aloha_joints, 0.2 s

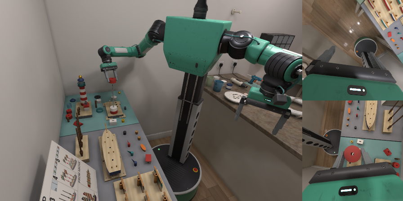R joints -44 44 44 123 90 -89 -71, 294 -463 308, 18 52 -84, 95 -32 1, 52. L joints 45 78 -37 122 87 -102 40, 443 420 451, 0 0 -100, 0 -100 0, 110. Torso joints 904. Base. Camera 1039 357 782, -73 -47 -50, -57 82 7
[0.784, 1.354, -0.649, 2.129, 1.519, -1.776, 0.697, 1.00, -0.763, 0.769, 0.770, 2.148, 1.571, -1.547, -1.247, 0.47, 0.904, 0.000, 0.000, 0.000]

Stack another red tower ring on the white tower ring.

[0.784, 1.353, -0.649, 2.129, 1.519, -1.776, 0.697, 1.00, -0.757, 0.766, 0.749, 2.133, 1.558, -1.534, -1.262, 0.40, 0.904, 0.000, 0.000, 0.000]
